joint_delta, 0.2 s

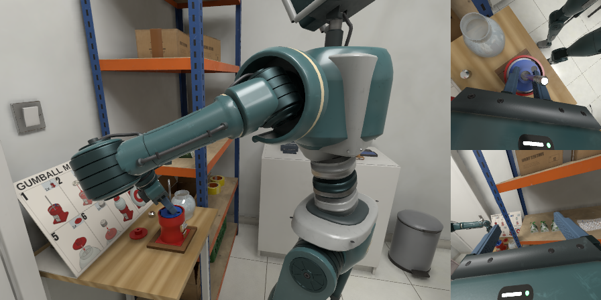R joints 15 34 53 135 -79 89 -10, 345 -318 524, 75 66 -7, 66 -75 -1, 110. L joints 52 60 -74 95 -79 68 -83, 400 237 117, -16 -48 -86, -95 31 0, 27. Torso joints 491. Base. Camera -194 625 526, 64 -71 -30, -74 -67 0

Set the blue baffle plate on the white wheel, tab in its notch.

L496497499494498496496474
